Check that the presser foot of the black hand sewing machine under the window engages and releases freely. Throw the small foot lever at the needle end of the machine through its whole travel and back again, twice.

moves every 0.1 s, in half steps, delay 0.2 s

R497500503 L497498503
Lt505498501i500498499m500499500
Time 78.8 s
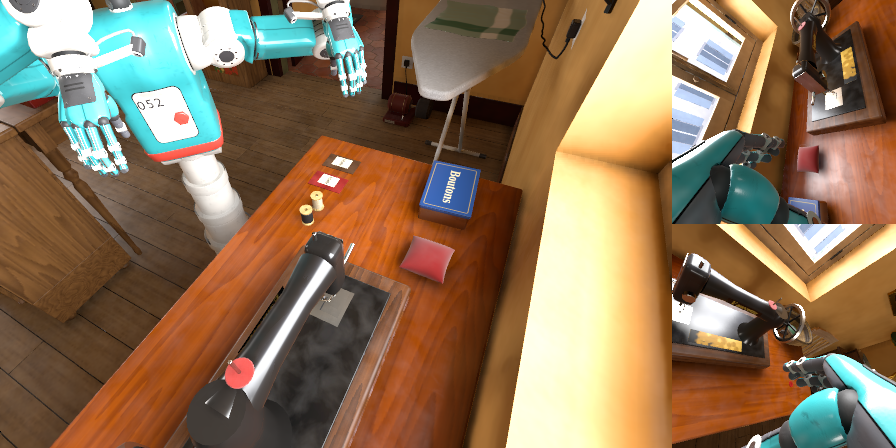C550 R428564338500600500530500405063t510492581i514569582m503570583r492570580l481569568e373549354 L499572390500600500470500595063t510508581i514431582m503430583r492430580l481431568e492573445

Lt524483500i501494497m500494499r500498499
R496498501 Lt538462491i502484491m500485497r499491497l498497498
Lt534445478i503480486m500478492r498481490l496494496
Lt509440469i503481485m500476487r497481489l493489491
Lt490455473m500486491r498484488l494490490
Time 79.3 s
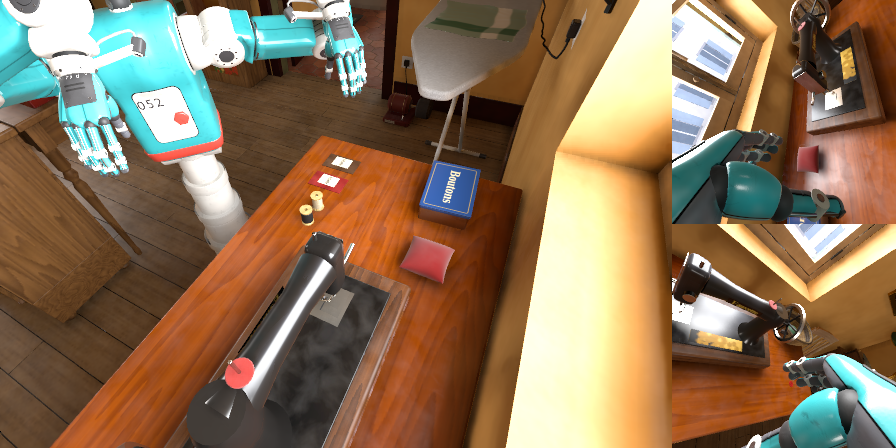C550 R428565338500600500530501405063t510492581i514569582m503570583r492570580l481569568e373549354 L499572390500600500470500595059t532494582i515424579m503424582r492427579l481431567e492573445

Lt487477487i501496496m500492492r499494495l496495495
Li500502501m500498497l499498498
Lt498499500i499514508m500506504r500504503l499499498
Lt501502501i498528509m501523510r501515508l501506504
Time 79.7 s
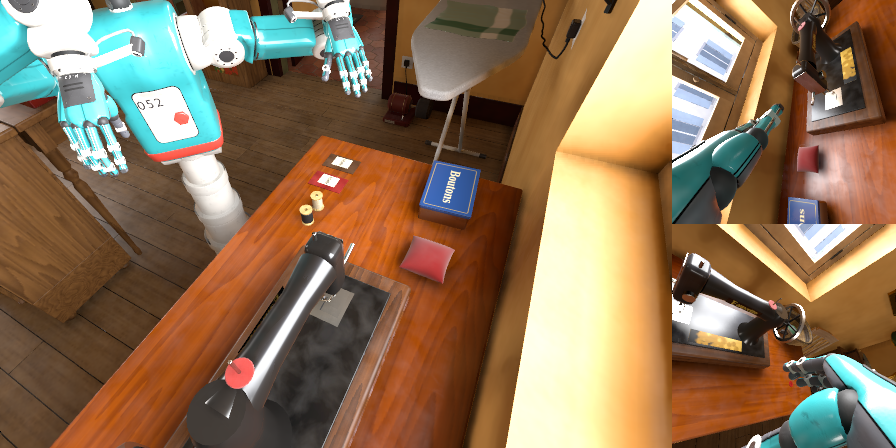C550 R428564338500600500530500405063t510492581i514569582m503570583r492570580l481569568e373549354 L499572390500600500470500595020t542434550i518406565m502402571r489406567l475421559e492573445

Lt502503502i498534502m501537507r502530507l503519507
Li499527496m501535499r502533502l504529503
Lt502502501r501525496l503526497
Li500505498
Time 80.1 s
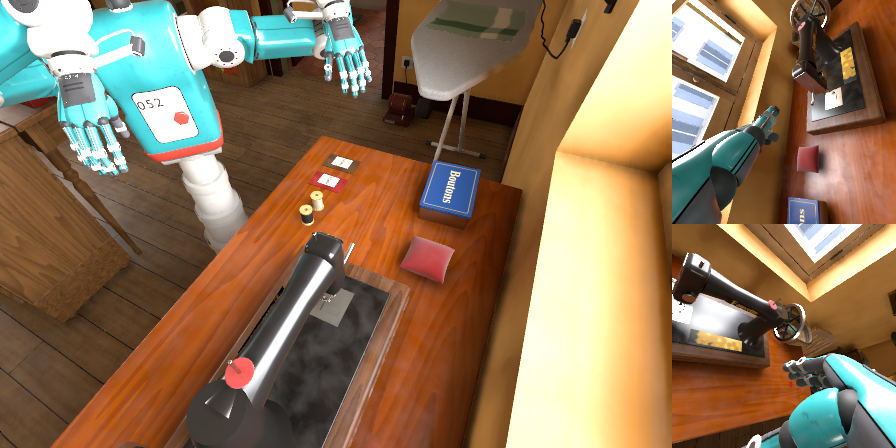C550 R428564338500600500530500405063t510492581i514569582m503570583r492570580l481569568e373549354 L499572390500600500470500595000t541435551i516433574m503423579r490422575l475427565e492573445

Lt501501501m500503499
Lr500502498l501503498
hold
hold
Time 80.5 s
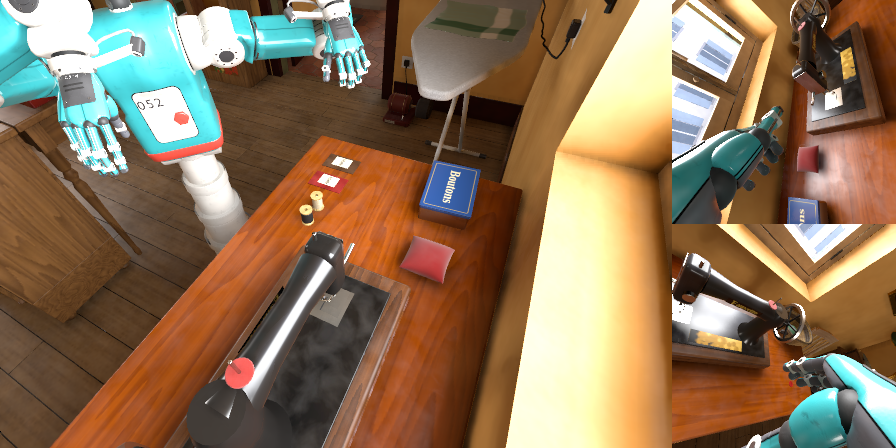C550 R428564338500600500530500405063t510492581i514569582m503570583r492570580l481569568e373549354 L499572390500600500470500595000t543437552i515447569m504444574r491447571l478453562e492573445

Le502504491
L497504497497496503500
L497516482489486507500
L497530468483474515500
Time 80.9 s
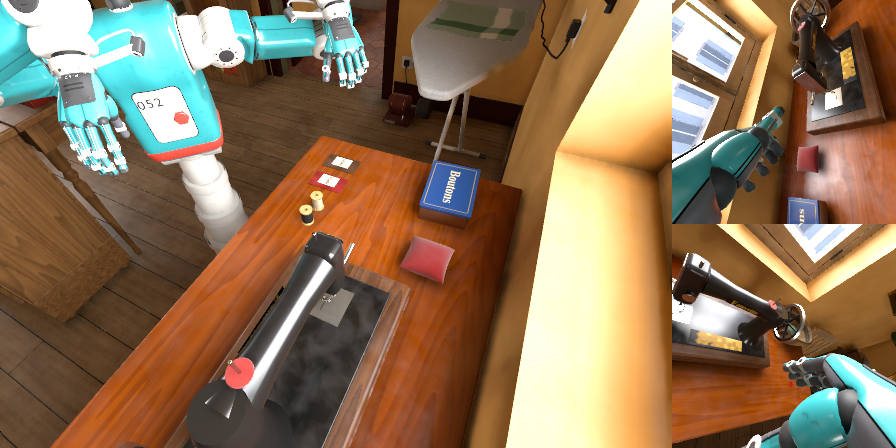C550 R428564338500600500530500405063t510492581i514569582m503570583r492570580l481569568e373549354 L499572390500600500470500595000t543437553i515447569m504445574r491448570l479455560e492574445

L500542454477462523500
L500552446472454526500e493532498
L499554442468450527500
L496554441466450528500
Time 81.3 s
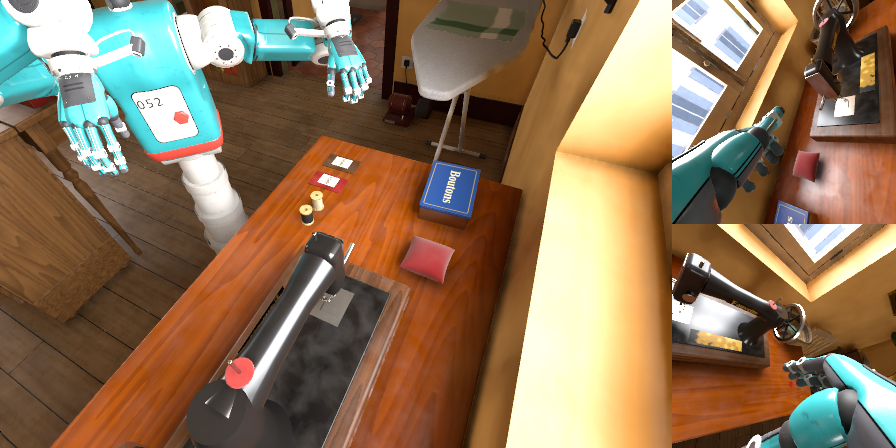C550 R428564338500600500530500405063t510492581i514569582m503570583r492570580l481569568e373548354 L499578383490599488454506588000t543437553i515447569m504445574r491448570l479455560e491578445

L496556441469450529500
L496556441469450529500
L496556441469450529500
L497556443466450528500e503518466
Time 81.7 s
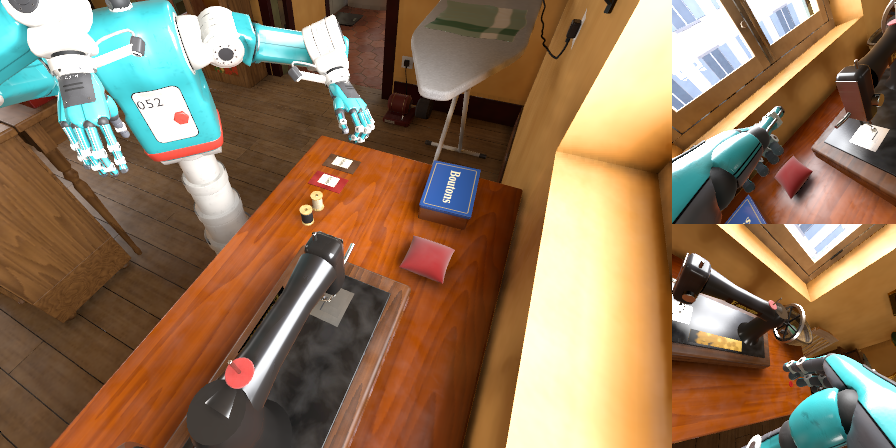C550 R428564338500600500530500405063t510492581i514569582m503570583r492570580l481569568e373549354 L498590370480590462424510564000t543437553i515447569m504445574r491448570l479455560e490583444

L499558444466448528500e489554451
L497558443469448529500
L492558440469450529500
L490556441470454527500
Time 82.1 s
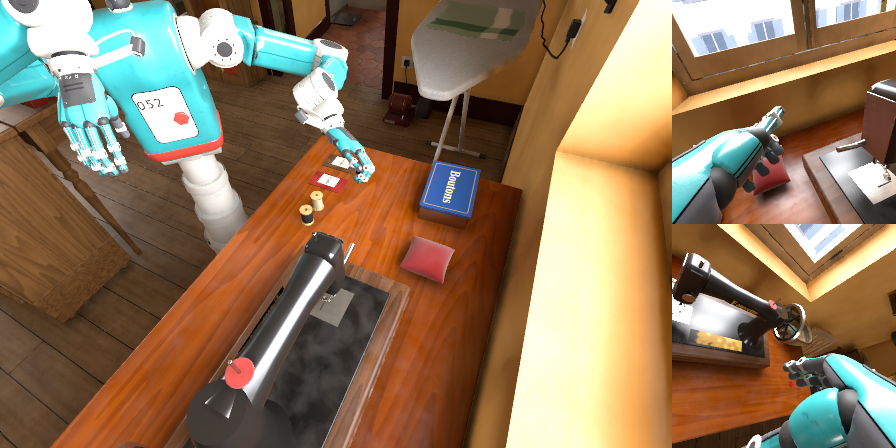C550 R428564338500600500530500405063t510492581i514569582m503570583r492570580l481569568e373549354 L499602356482573435405503530000t543437553i515447569m504445574r491448570l479455560e490588438

L492550446473458524500
L494540456477464521500
L496530470483472515500
L497520482490482509500
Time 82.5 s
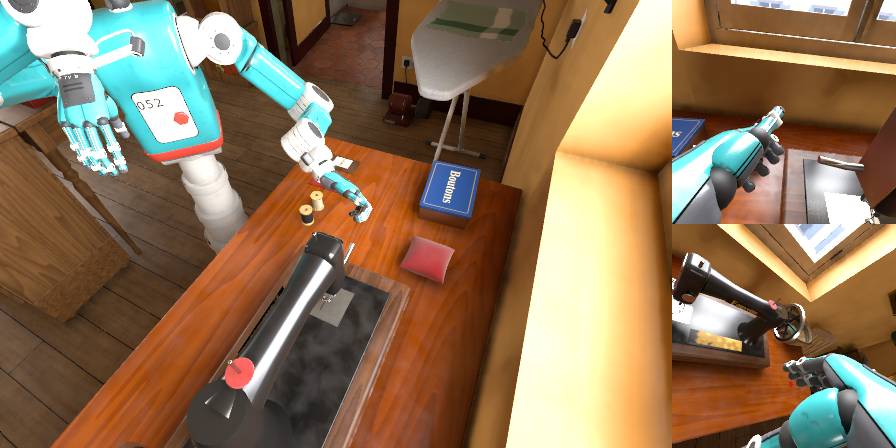C550 R428564338500600500530500405063t510492581i514569582m503570583r492570580l481569568e373549354 L498613343494555417401486498000t543437553i515447569m504445574r491448570l479455560e479605424

L496508493495492504500
hold
L499498502
hold
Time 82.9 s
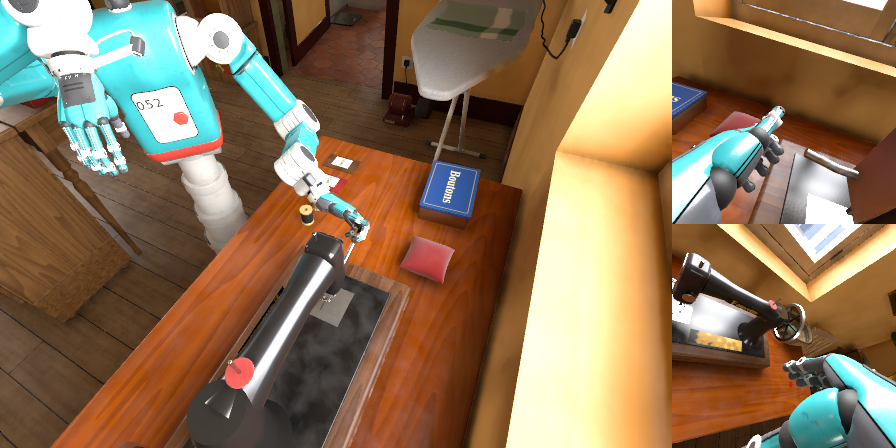C550 R428564338500600500530500405063t510492581i514569582m503570583r492570580l481569568e373548354 L498618338502547412404478486000t543437553i515447569m504445574r491448570l479455560e472610418

hold
L494502493
L488506480499500502500
L483510469
L480510464
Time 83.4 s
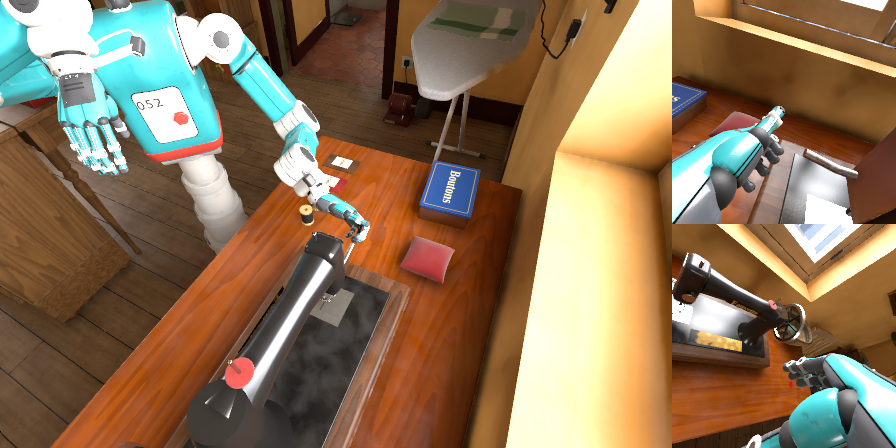C550 R428564338500600500530500405063t510492581i514569582m503570583r492570580l481569568e373548354 L498618337502547412403478486000t543437553i515447569m504445574r491448570l479455560e472610417

L480514466498500501500
L484520473494500502500
L489522482485500506500
L493522489478500512500
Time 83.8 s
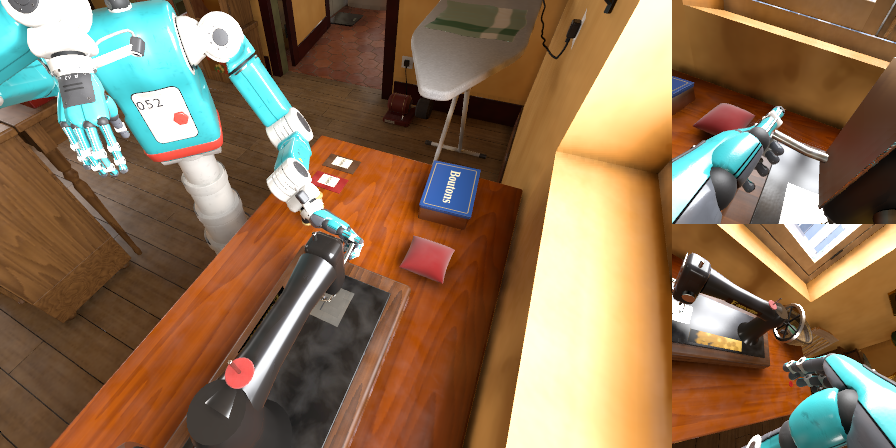C550 R428564338500600500530501405063t510492581i514569582m503570583r492570580l481569568e373548354 L494621330501546411404476486000t543437553i515447569m504445574r491448570l479455560e468610410

L494520491473500514500t499499500
L491518488471500514500t498499500e486506495
L489514484473500514500
L489510484475500513500
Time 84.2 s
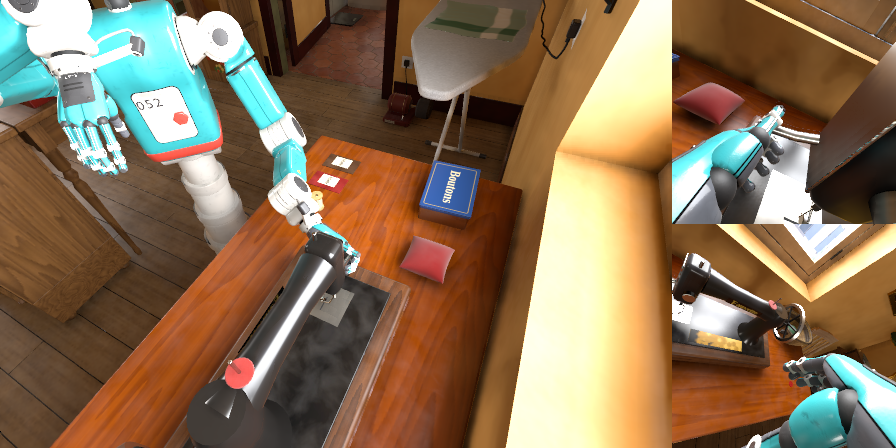C550 R428564338500600500530500405063t510492581i514569582m503570583r492570580l481569568e373548354 L493625326499533406406468490000t544437553i515447569m504445574r491448570l479455560e464612409

L491506488482500509500
L492502492
L495500495
R498500501 Lt497500502
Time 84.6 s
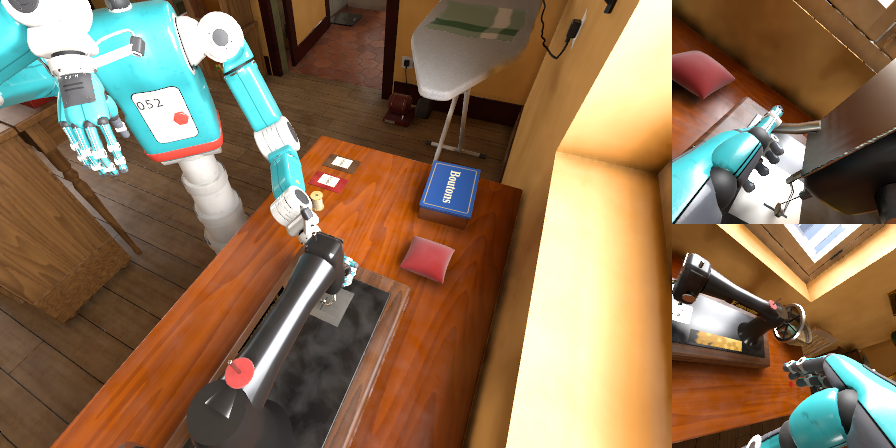C550 R428564338500600500530500405063t510492581i514569582m503570583r492570580l481569568e373549354 L491627323496516401409459496000t543437552i515447569m504445574r491448570l479455560e461613408

hold
hold
L495486505506500498500t496500503
L497476513511500495500
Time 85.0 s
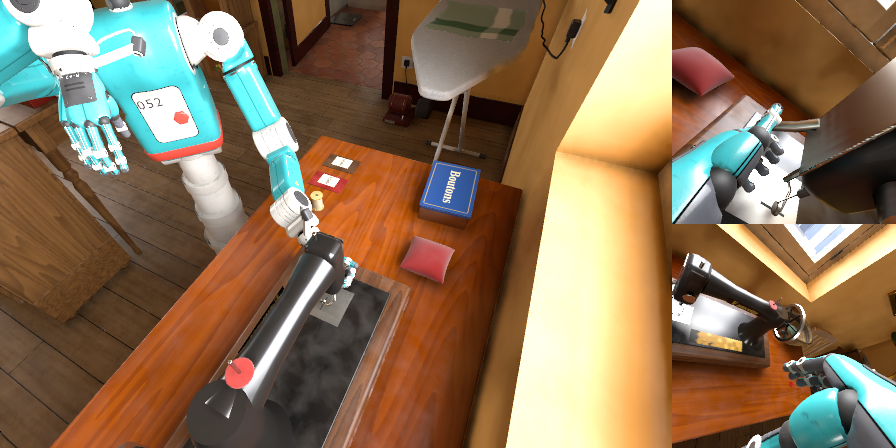C550 R429564339500600500530500405063t510492581i514569582m503570583r492570580l481569568e373549354 L491627323497515401409458497000t544436551i515447569m504445574r491448570l479455560e461613407

L501474520518500491500t497501503
L504474524525502487500
L506476523529502484500
L508474521529500484500t502500499
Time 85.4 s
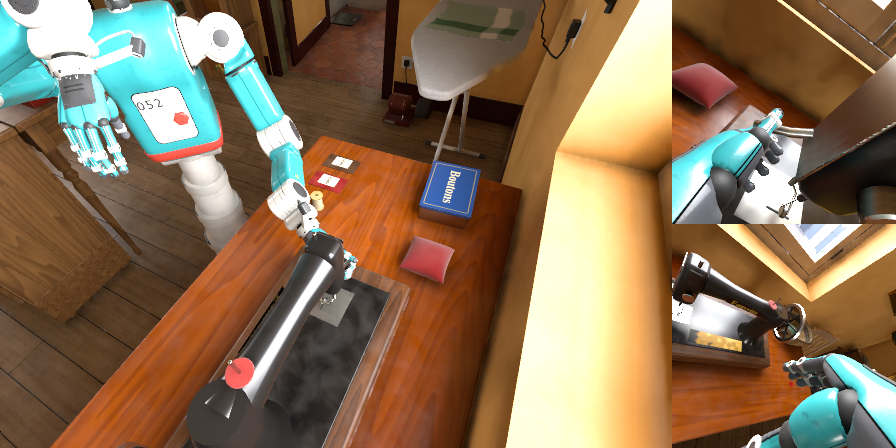C550 R428565338500600501530501405063t510492581i514569582m503570583r492570580l481569568e373549354 L491624325498525403408462493000t540437554i515447569m504445574r491448570l479455560e463613409

L504472515525500487500
L501472510522500488500
L500478506514500492500
hold
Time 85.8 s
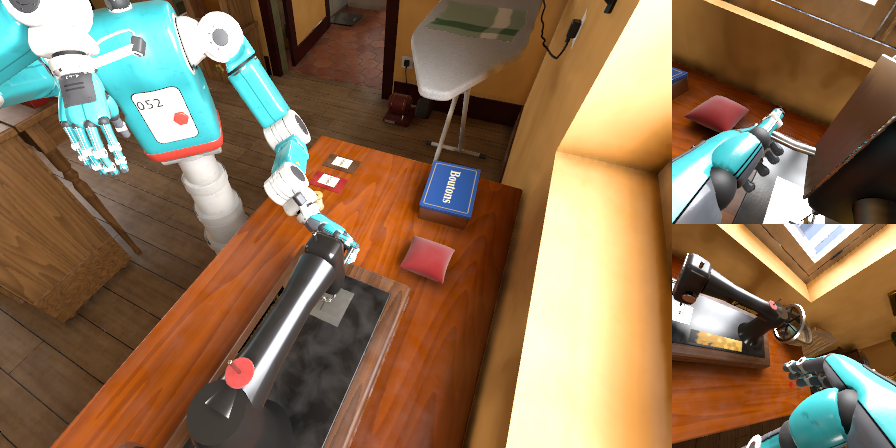C550 R429564338500600500530500405063t510492581i514569582m503570583r492570580l481569568e373548354 L493620329501543410404474487000t542437553i515447569m504445574r491448570l479455560e467611410

L498506499498500501500
L498522494492500502500
L496534493485500506500i501500499e493504498
L495534491480500510500
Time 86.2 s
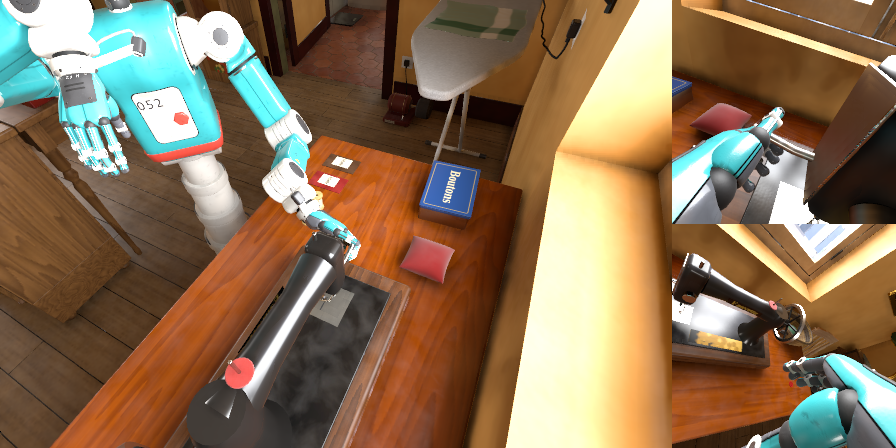C550 R429564338500600500530500405063t510492581i514569582m503570583r492570580l481569568e373548354 L493619329502545411404476486000t542437553i515447569m504445574r491448570l479455560e468610409

L495528489475500513500
L492522486469500517500t499499500
L488516485469500517500i500500501
L488510485475500513500
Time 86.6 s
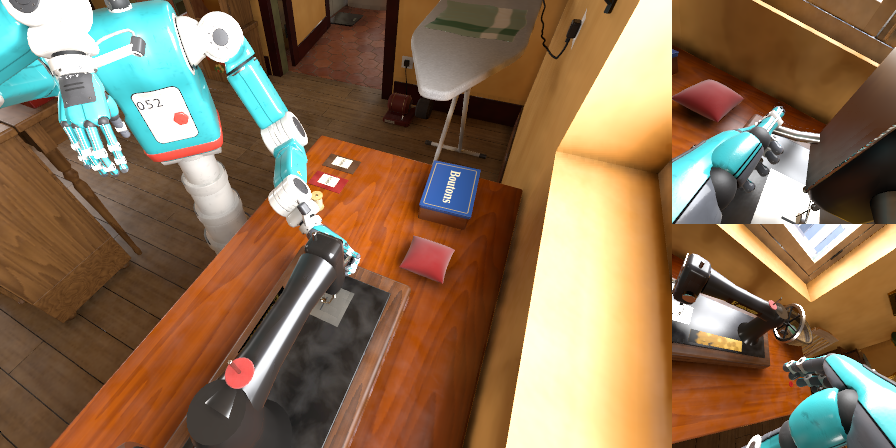C550 R428564338500600500530500405063t510492581i514569582m503570583r492570580l481569568e373549354 L493626326499531405406466491000t543437553i516447569m504445574r491448570l479455560e466611410

L491504488483500507500
L494500491494500502500t499500500
L494488502504500499500
L497478511511500495500t497500501
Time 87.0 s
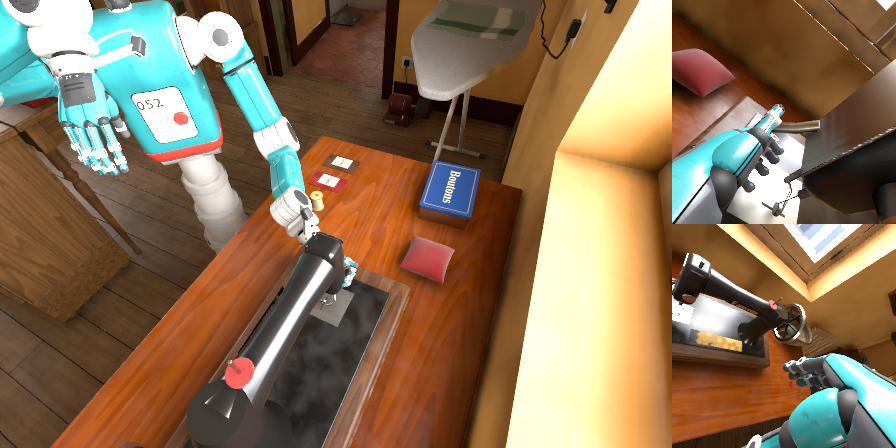C550 R428564339500600500530500405063t510492581i514569582m503570583r492570580l481569568e373549354 L491627323497515401409458496000t544437552i516447569m504445574r491448570l479455560e461613408

L501474520518500491500t498500501
L504474524525502487500t499500501
L506476523529502484500
L508474521529500484500t501500500
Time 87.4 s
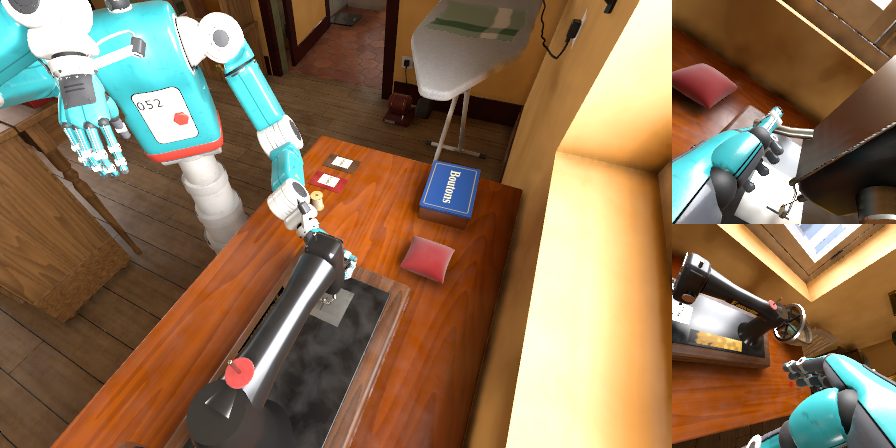C550 R428565338500600501530501405063t510492581i514569582m503570583r492570580l481569568e373549354 L491624325498525403408463493000t542437552i515447569m504445574r491448570l479455560e463613409

L504472515525500487500
L503472510522500490500i500500499
L500478506514500492500
L497486503
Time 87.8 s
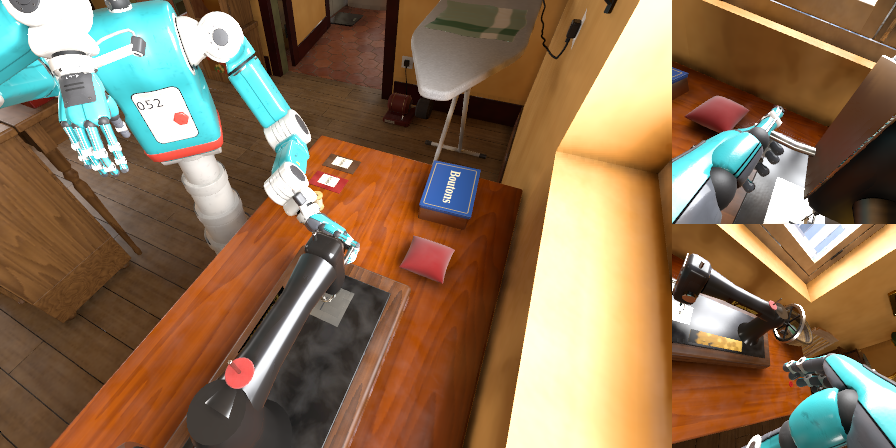C550 R429564338500600500530500405063t510492581i514569582m503570583r492570580l481569568e373548354 L493620329501543410404474487000t543437553i515447569m504445574r491448570l479455560e468611410

L497490503
L497492503i501501500
hold
hold
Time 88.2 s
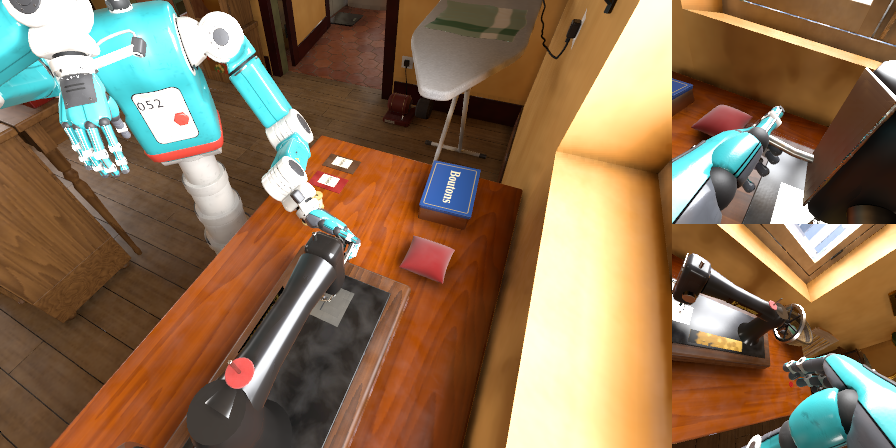C550 R429565338500600500530501405063t510492581i514569582m503570583r492570580l481569568e373549354 L493618329502547412404476486000t543437553i514446569m504445574r491448570l479455560e469609409

hold
L500502508
L507510517i502502500e511496511
L516506535e519496526
L524496549
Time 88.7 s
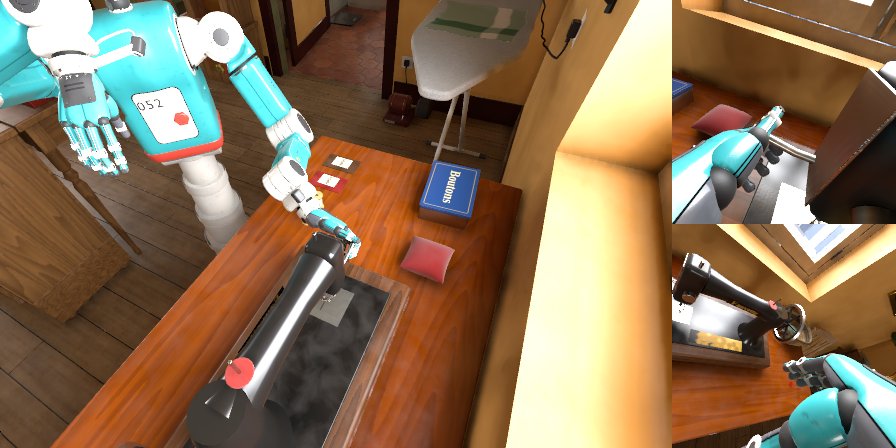C550 R428564338500600500530500405063t510492581i514569582m503570583r492570580l481569568e373548354 L494618330502546411404477486000t543437553i515447569m504445574r491448570l479455560e469610410

L524480566i500499500
L521466577
L511454578
L503452572
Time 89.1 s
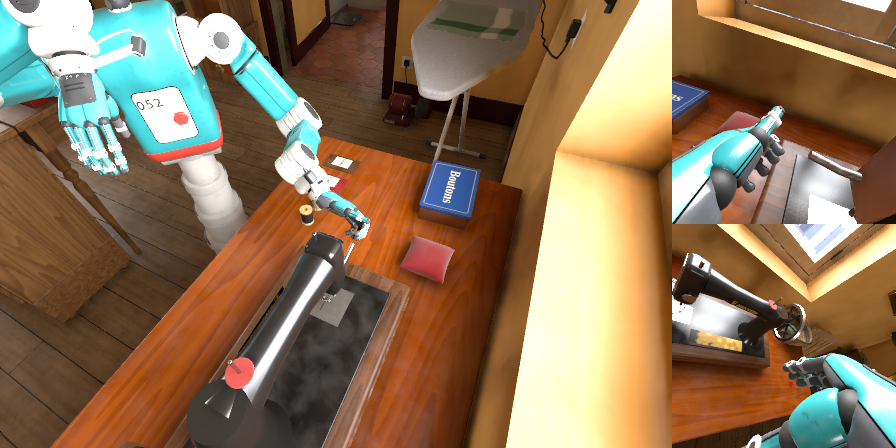C550 R429564338500600500530501405063t510492581i514569582m503570583r492570580l481569568e373548354 L499615343502547412404477486000t543437553i516447569m504445574r491448570l479455560e475608423

L498460552
L497472534
L496484518
Le507492502
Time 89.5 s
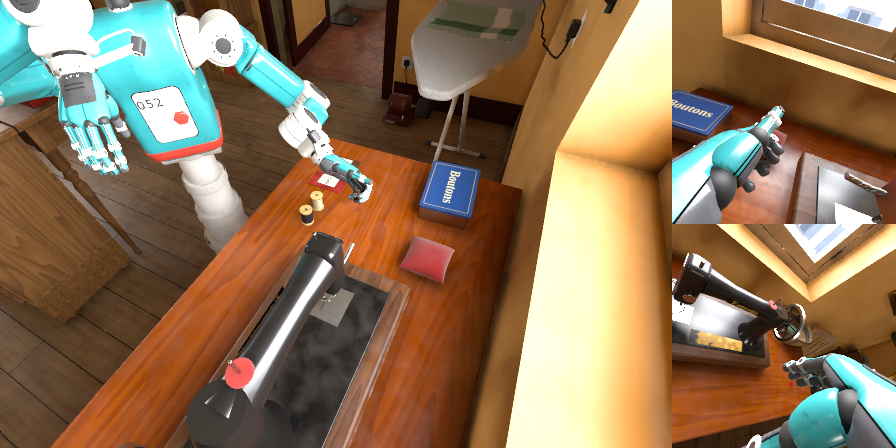C550 R428564339500600500530500405063t510492581i514569582m503570583r492570580l481569568e373549354 L500608354502547412404477486000t543437553i515447569m504445574r491448570l479455560e478606431

hold
hold
hold
hold
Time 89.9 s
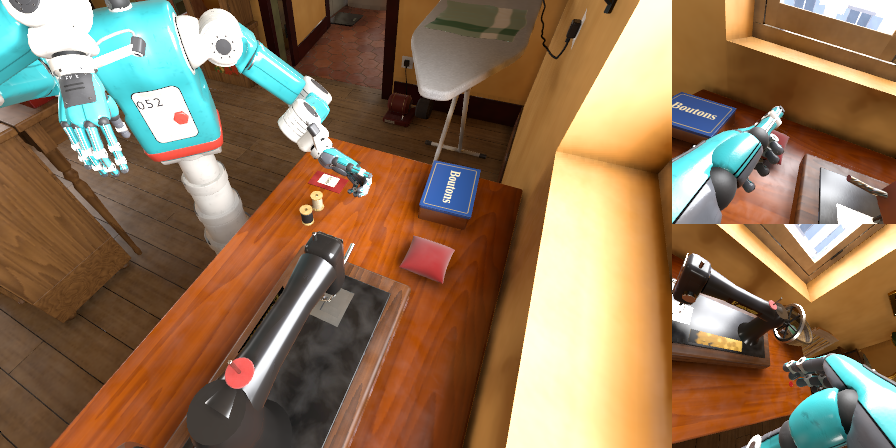C550 R429564338500600500530501405063t510492581i514569582m503570583r492570580l481569568e373548354 L500607355502547412404477486000t543437553i515447569m504445574r491448570l479455560e479604433

hold
L495498504
hold
hold
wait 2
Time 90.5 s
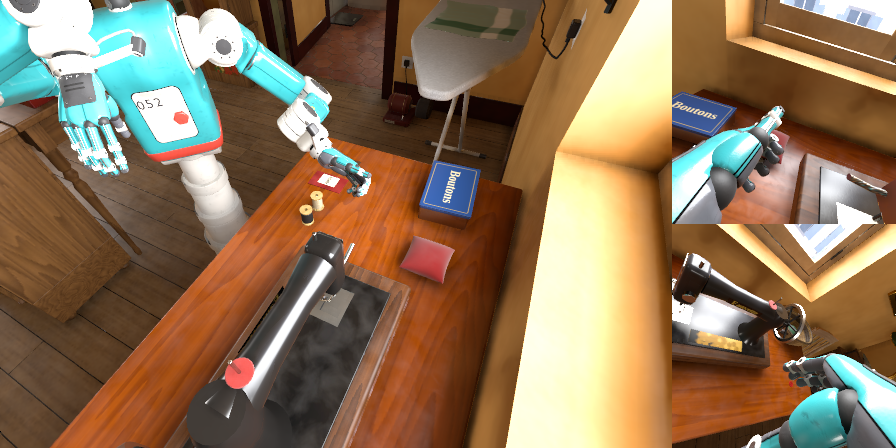C550 R429564338500600500530500405063t510492581i514569582m503570583r492570580l481569568e373548354 L499607355502547412404477486000t543437553i515447569m504445574r491448570l479455560e479604434

hold
hold
hold
hold
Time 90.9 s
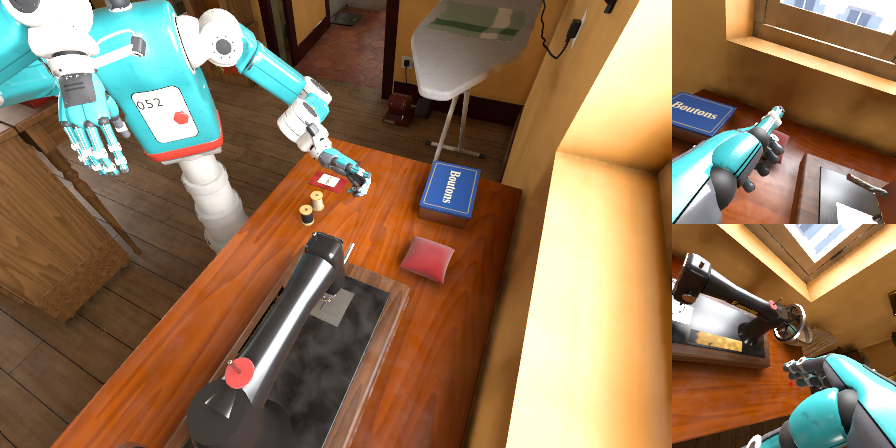C550 R429564338500600500530500405063t510492581i514569582m503570583r492570580l481569568e373548354 L499607355502547412404477486000t543437553i515447569m504445574r491448570l479455560e479605434

hold
hold
hold
hold
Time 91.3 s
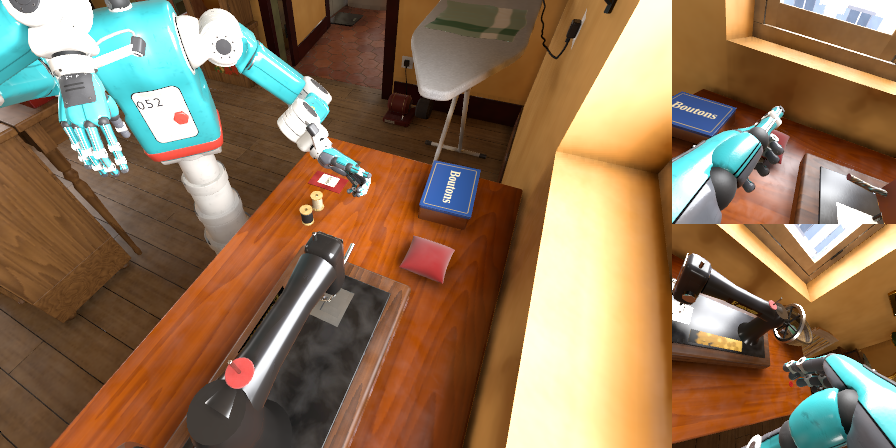C550 R429564338500600500530500405063t510492581i514569582m503570583r492570580l481569568e373548354 L499607355502547412404477486000t543437553i515447569m504445574r491448570l479455560e479605434

done
